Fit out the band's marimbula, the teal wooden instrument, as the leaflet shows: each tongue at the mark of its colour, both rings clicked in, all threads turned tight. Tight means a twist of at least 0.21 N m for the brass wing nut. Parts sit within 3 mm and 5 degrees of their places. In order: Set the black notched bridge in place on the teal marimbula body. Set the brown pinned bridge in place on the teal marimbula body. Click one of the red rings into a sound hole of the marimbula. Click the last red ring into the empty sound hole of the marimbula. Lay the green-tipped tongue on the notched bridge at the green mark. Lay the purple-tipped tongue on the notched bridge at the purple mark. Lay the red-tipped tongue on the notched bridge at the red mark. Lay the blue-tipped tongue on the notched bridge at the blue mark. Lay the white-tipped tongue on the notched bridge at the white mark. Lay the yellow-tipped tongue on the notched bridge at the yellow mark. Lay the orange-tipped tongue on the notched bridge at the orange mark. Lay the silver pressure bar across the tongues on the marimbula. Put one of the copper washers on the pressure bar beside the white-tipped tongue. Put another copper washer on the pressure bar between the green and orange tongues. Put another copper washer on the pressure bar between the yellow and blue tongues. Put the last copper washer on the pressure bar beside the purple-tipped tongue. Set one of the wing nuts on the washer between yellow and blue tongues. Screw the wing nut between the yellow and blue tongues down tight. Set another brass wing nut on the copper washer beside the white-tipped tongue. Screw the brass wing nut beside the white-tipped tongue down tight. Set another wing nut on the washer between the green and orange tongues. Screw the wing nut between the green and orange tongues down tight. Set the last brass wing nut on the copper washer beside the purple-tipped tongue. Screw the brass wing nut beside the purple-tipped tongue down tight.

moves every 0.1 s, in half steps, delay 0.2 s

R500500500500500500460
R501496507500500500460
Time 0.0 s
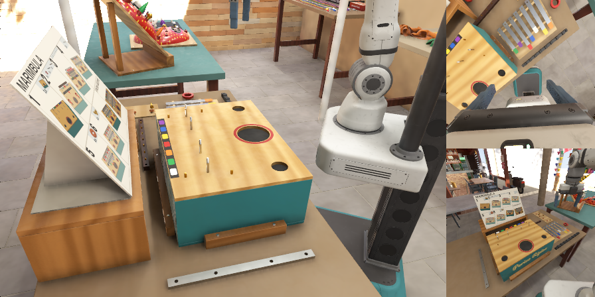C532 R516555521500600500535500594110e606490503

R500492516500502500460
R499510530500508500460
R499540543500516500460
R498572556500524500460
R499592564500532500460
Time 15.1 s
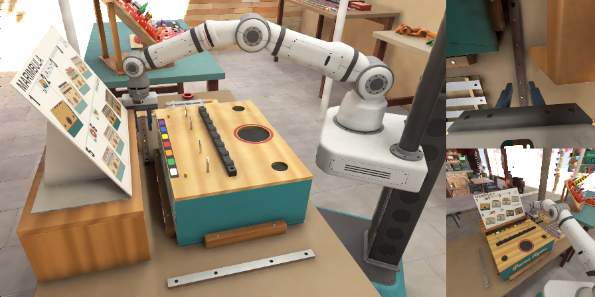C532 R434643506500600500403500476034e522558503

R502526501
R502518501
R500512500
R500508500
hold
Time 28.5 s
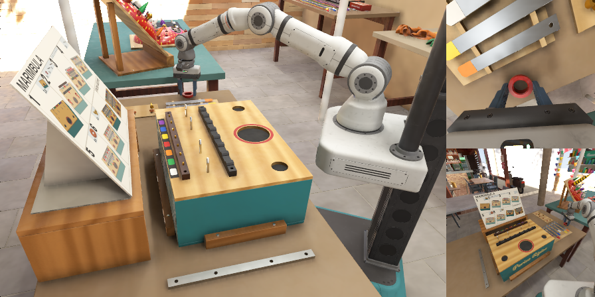C532 R465645598501600500401501513050e538554550

R539418423500500500500
R548424406
R554430395
R555438391
R555444389
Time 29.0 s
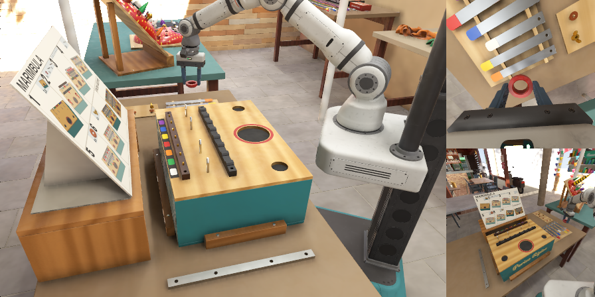C532 R473626581500600501401500513050e549527537

R556450387
R557454385
R558456384
R558460384
R559462382
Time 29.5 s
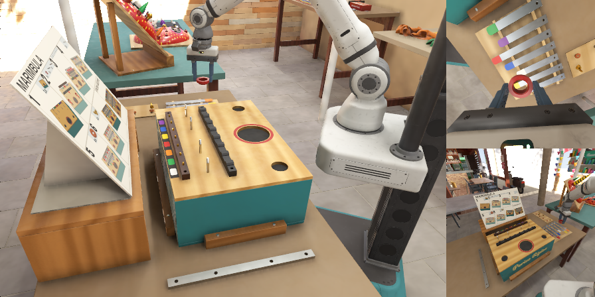C532 R487613552500600501401500513050e564508520

R559466382
R560470380
R560474380
R558480381
R557486385
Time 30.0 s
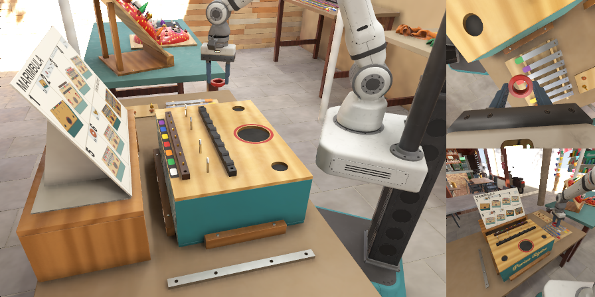C532 R502605522500600501401500513050e581497506

R552498396
R545508413
R530522439
R514530467
R505528487
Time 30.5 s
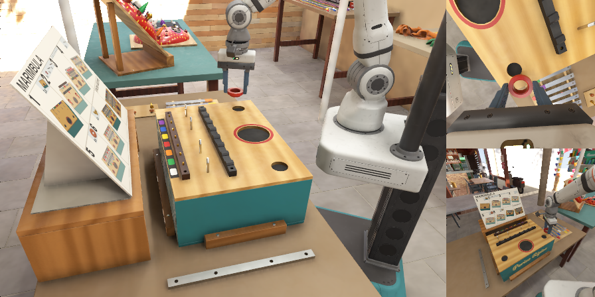C532 R514604496500600501401500513050e591493499

R500516496
hold
hold
hold
R499510502
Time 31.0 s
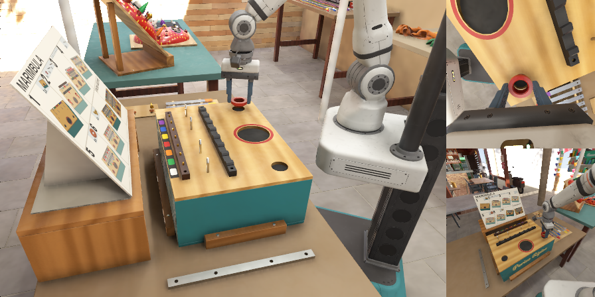C532 R515608493500600500401500513050e589494498

R498520503
R499524502
R500520500
R500516500
R499516502
R499514502
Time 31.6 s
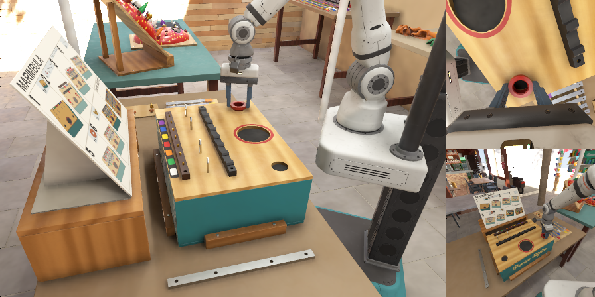C532 R515613493500600500401500513050e586495498

R500520500500500500500
R500522500
R499522502
hold
hold
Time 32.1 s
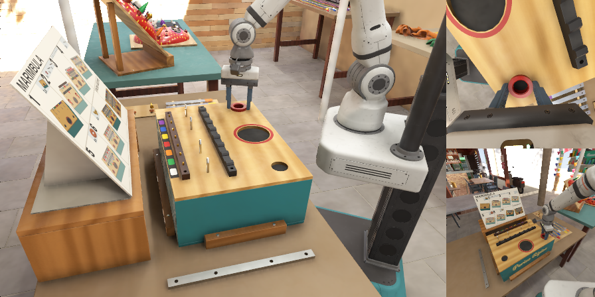C532 R515614493500600500401500513051e585495498

R499512502
R499506502
R499502502
R499496502
hold
hold
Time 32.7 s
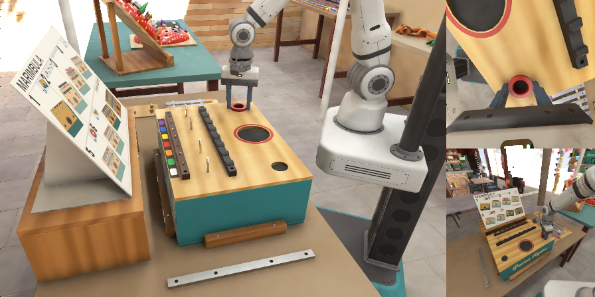C532 R515614493500600500401500513050e586495498

R500500500
hold
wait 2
R500500500500500500515
hold
hold
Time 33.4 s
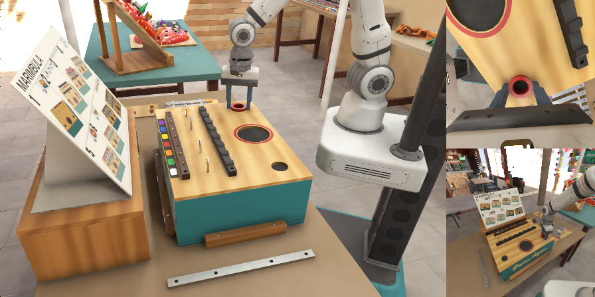C532 R515614493500600500401500513052e586495498

hold
R500498500
R499484502
R498466503500502500500
R489448519500506500500
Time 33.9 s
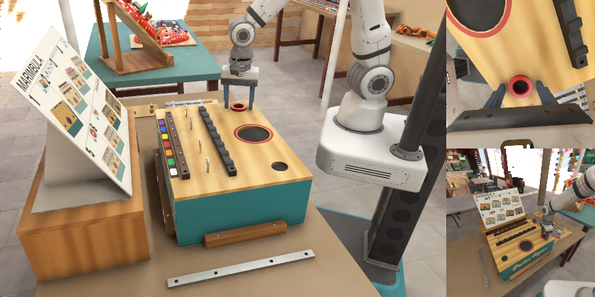C532 R515613493500600500401500513065e586495498

R478440538500512500500
R465446563500518500500
R453458579500522500500
R451476583500520500500
R456494574501518498500
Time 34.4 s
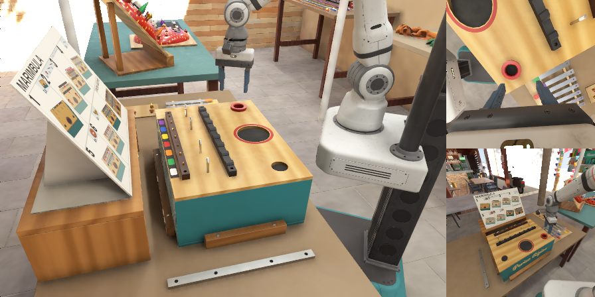C532 R509600505500600499403500525065e588494502

R469508556503512499500
R479516537502508501500
R490512517
hold
R500500500
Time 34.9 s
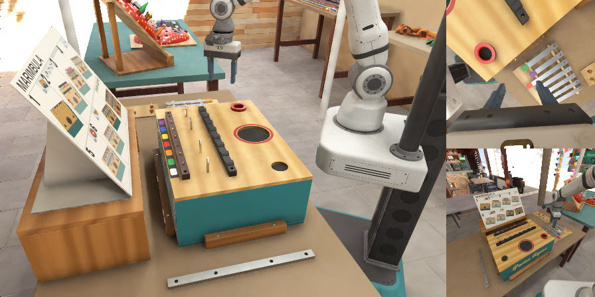C532 R502601518500600500406501534065e581497506

hold
hold
R500492500e500494500
R500478500e500480500
R500460500e500464500
R500448500e503454499
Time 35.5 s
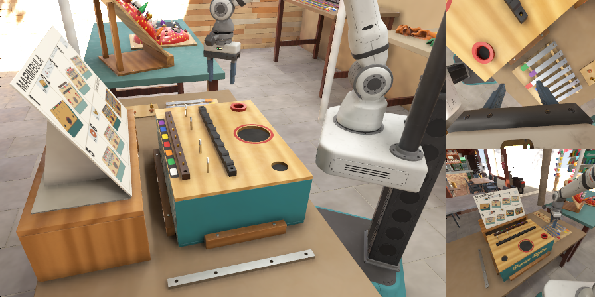C532 R502600518500600500406500534065e582495506

R500444500e503452499
R500450500e500454500
R500456500e498456499
R500466500e496458500
R501478498e493468501
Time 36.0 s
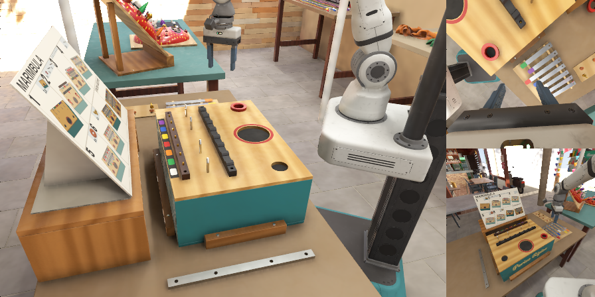C532 R502587518500600500406500534065e582483506

hold
R500500500
hold
hold
hold
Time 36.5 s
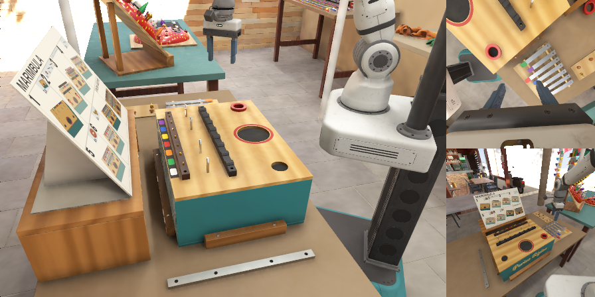C532 R502584518500600500406500534065e581479506

B500500496
B500500488
B500500474
R501500503 B500500459
B500500444
R501500503 B499499430
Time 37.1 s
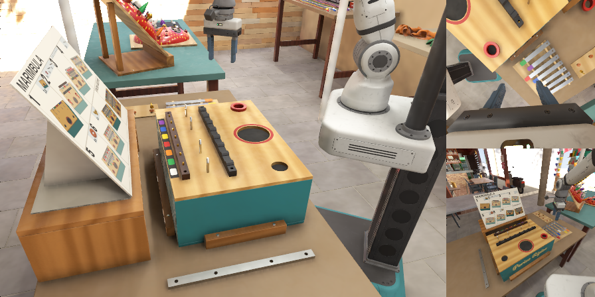C532 R502583522500600500407500538065e581479508

R502498501500502500500 B499498417
B500498406
B500497394
R501500503 B500496386
R501500503 B499496381
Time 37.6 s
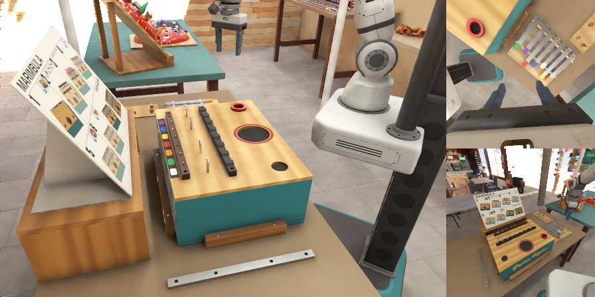C532 R510583547500600500417500556065e584479516

B500493381
B501491382
B499492385
B497491390
B498487403
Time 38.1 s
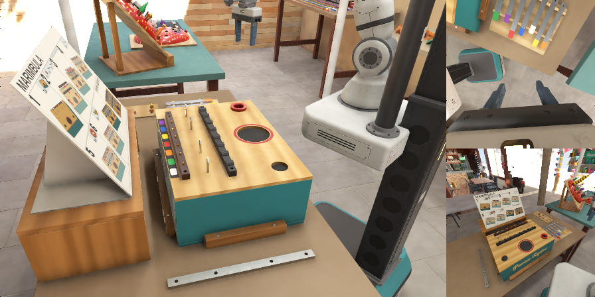C532 R529584580500600500438501578065e591479529

B498485415
B496485421
R499496493 B500481440
B498481461
R497502498 B496481473
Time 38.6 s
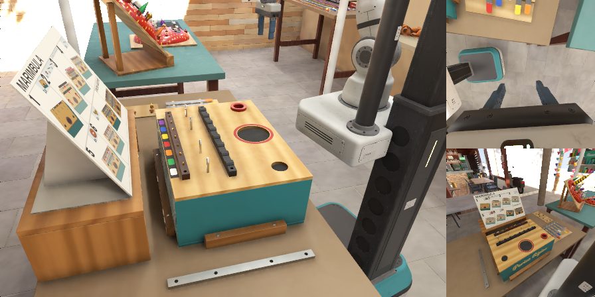C532 R550583601500600500457500590065e598479537

R496496491
R499500502500498500500
hold
hold
hold
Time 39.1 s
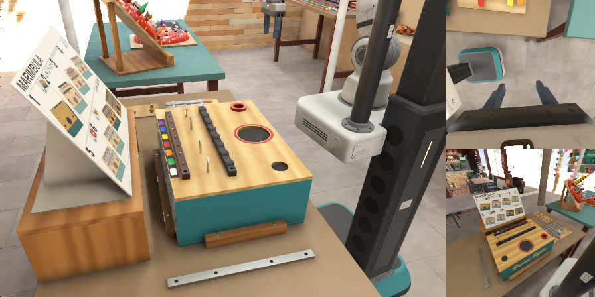C532 R553584604500600500460500592065e599479538

R500500500
hold
hold
hold
hold
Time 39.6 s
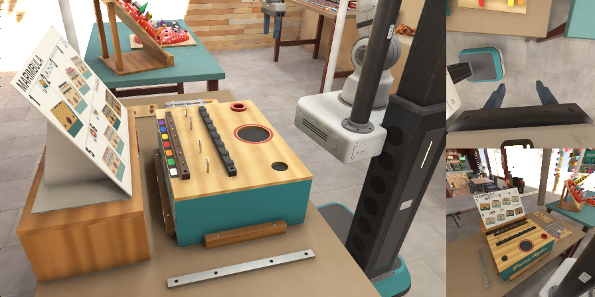C532 R553583604500600500460500592065e599479538

B500500501
B502500506
B503500514
B504500524
R499498497 B507500537
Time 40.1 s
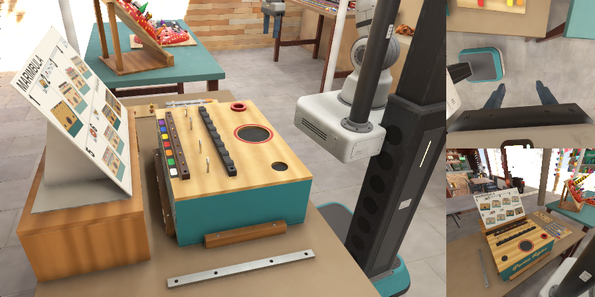C532 R552584605500600500460500592065e599479539

B510501549
B513502559
R498500499 B517502569
B520503578
B522504586
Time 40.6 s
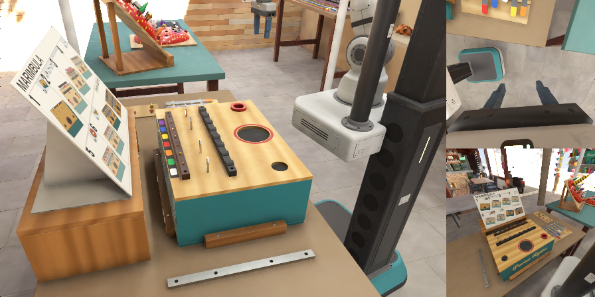C532 R539583601500600500451500587065e592479541

B523505596
R502498497 B525508600
B527509601
B527509601
B529512601
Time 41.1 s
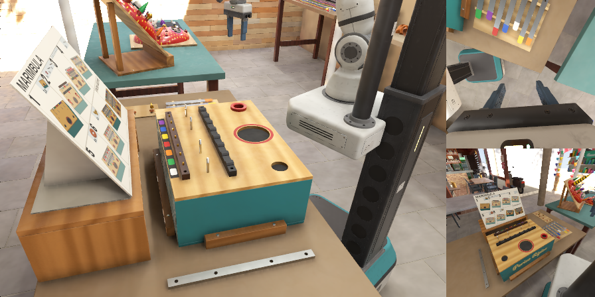C532 R509584586501600500430501572065e577479541

B533516593
B530512589
B530513590
B532519582
B531518586
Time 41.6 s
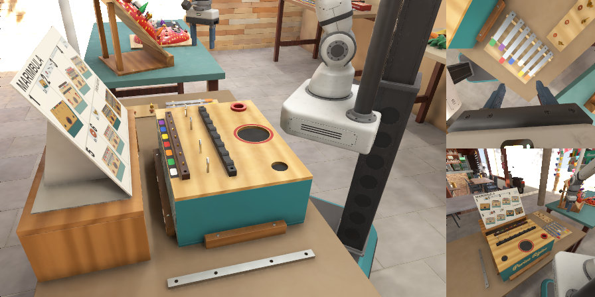C532 R481582557500600500410500544065e558479536

B531517591
B534523587
B531522586
B525518582
B527524570
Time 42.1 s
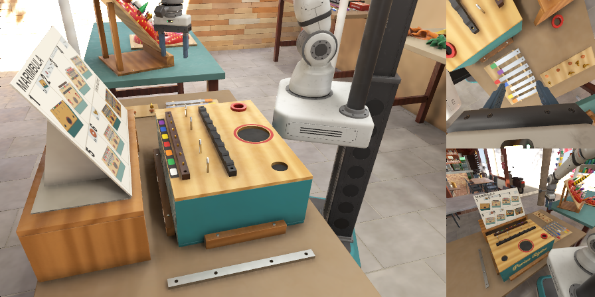C532 R458585519501600500401501513065e540479526

B525527567
B522524568
B521527565
B520531554
B515529553
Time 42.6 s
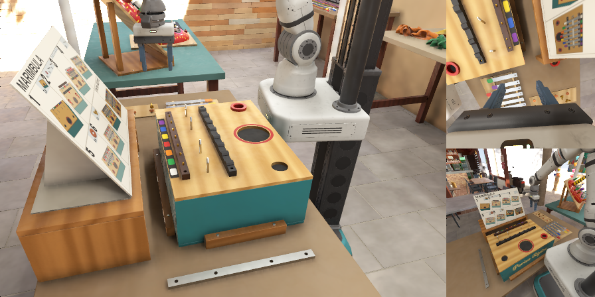C532 R452582491500600500401500488065e528479515

B513531548
R501496503 B513534535
B509534528
B505533521
R503496506 B503535510
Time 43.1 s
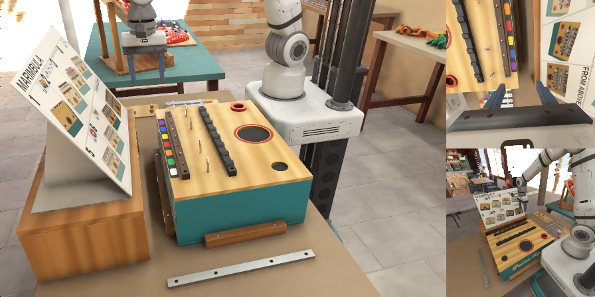C532 R450584467501600501404501471065e521479506

B501536504
hold
hold
R502498501
hold
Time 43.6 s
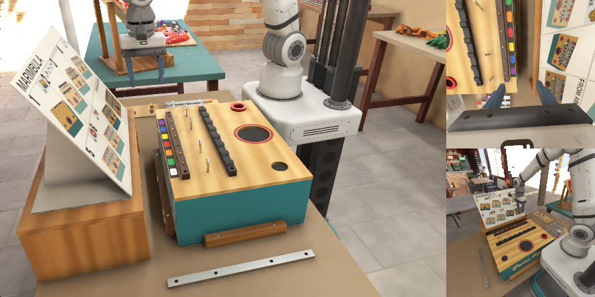C532 R450584466500600500405500469065e521479506

hold
hold
R494502510 B500500500
R486506524
R477524545497500498500
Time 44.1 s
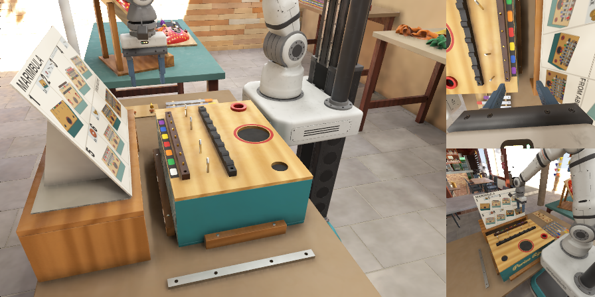C532 R451584467500600500405500469065e521479506

R467542562494500499500
R457558581490500497500
R451562592490500497500
R440564595489500496500
R431566590489500496500
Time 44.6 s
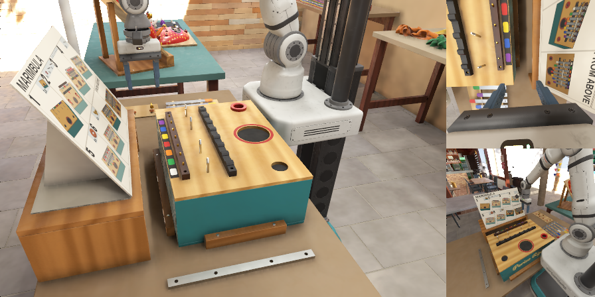C532 R442594484502600494405500469065e512482511

R422570578490500497500
R416574560490500497500
R412584531490500497500
R413590504489500499500
R423594477489500499500
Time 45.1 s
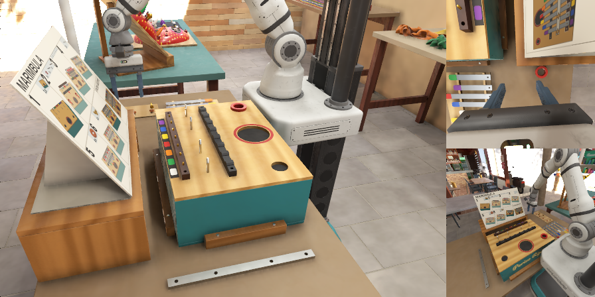C532 R423613501506598484405501469065e489495517

R435592464489500499500
R455586461492502498500
R470574467494502499500
R487558479
R495542488
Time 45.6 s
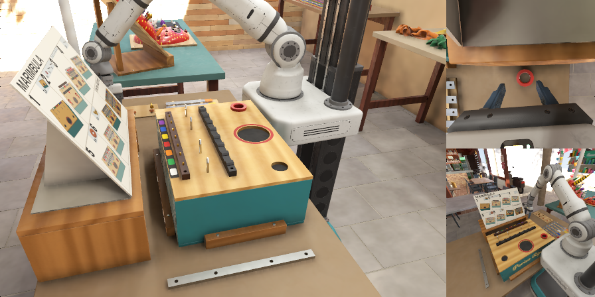C532 R408635495509597476405501470065e470516515

R500524496
hold
R500500500
hold
R500500500
R500508500
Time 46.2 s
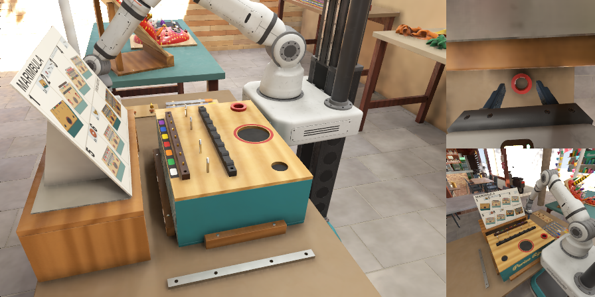C532 R407641493508597475405500470065e468520514

R500518500
R498526499
R498526499500498500500
R500522500
R502518501
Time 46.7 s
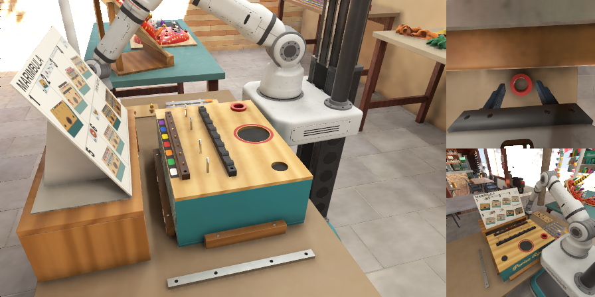C532 R407646493508597475405500469065e466523514

hold
R500502500
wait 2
R500500500500500500460
R500500500500500500460
R500498500500500500460
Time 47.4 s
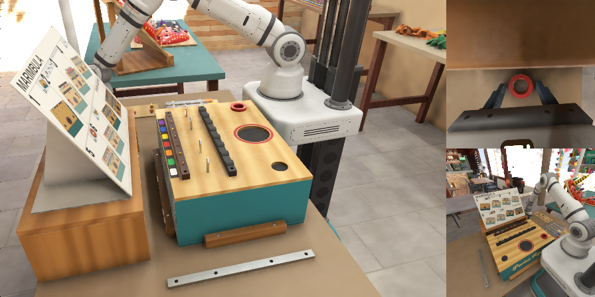C532 R407648493508597476405500469065e465524514

R500498500500500500460
R500498500500500500460
R500500500500500500490
R500500500500500500490
R502498501500500500490
R502494501
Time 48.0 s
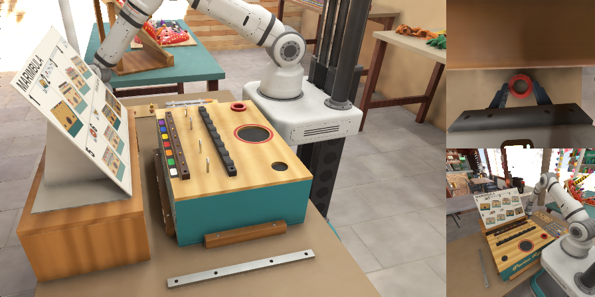C532 R407648493509597476405500469051e465524514

R500480500
R500464504
R500440512
R503420523
R512398532
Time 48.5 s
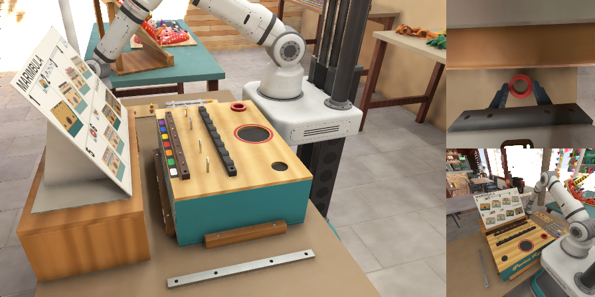C532 R407641494508597476405500469051e468520515

R525386537
R546384528
R564388513
R583402491
R595416473
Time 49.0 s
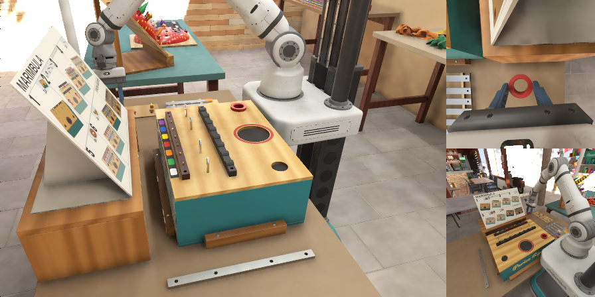C532 R415614501508597475405500469051e484500519

R606434459
R610446447
R610458438
R610468431
R610476427
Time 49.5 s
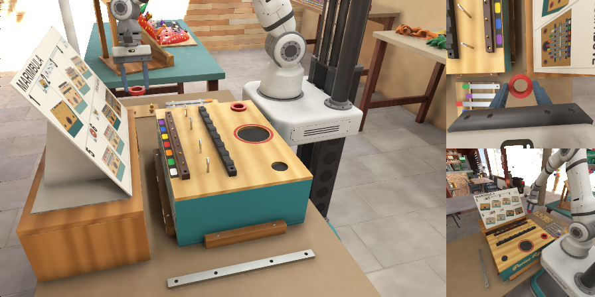C532 R441597490508597476405500469051e508483516

R609480424
R609484421
R608488418
R608492418
R607494416
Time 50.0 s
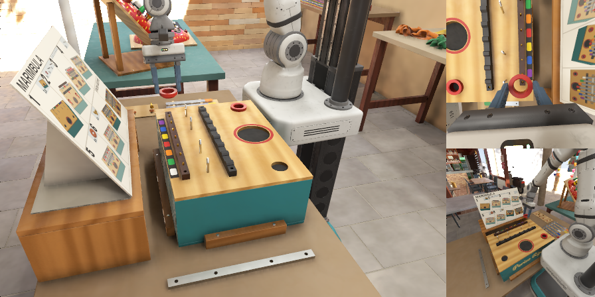C532 R468592470508597476405500469051e528476513

R605498415
R606500413
R606502413
R605502412
R605506412
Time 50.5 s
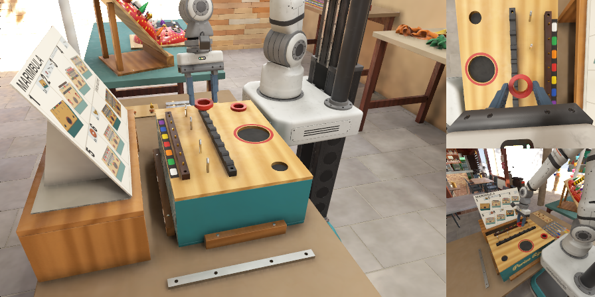C532 R494592449508597476405500469051e540474511

R605508412
R605512412
R602516413
R597522417
R591528423
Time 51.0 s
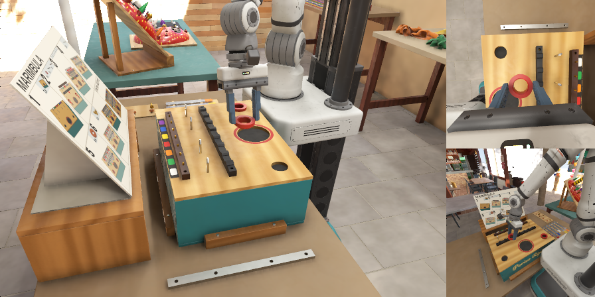C532 R519594427507597476405500469051e543475503

R573540440
R551552458
R527550476
R510542490
R503524499
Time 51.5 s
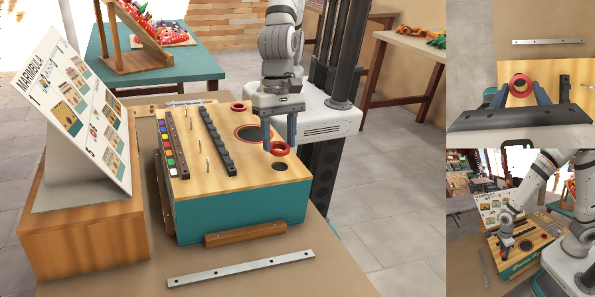C532 R535604413508597476405500469051e545479488

R500510500
hold
hold
R500510500
R502520501
R502524501
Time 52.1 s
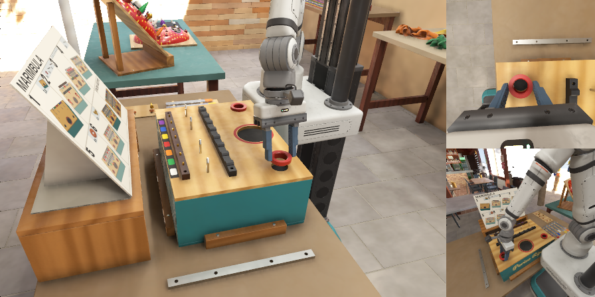C532 R535608413508597476405500469051e544481485

R500520500
R499518502
R500516500
R500516500
R500520500
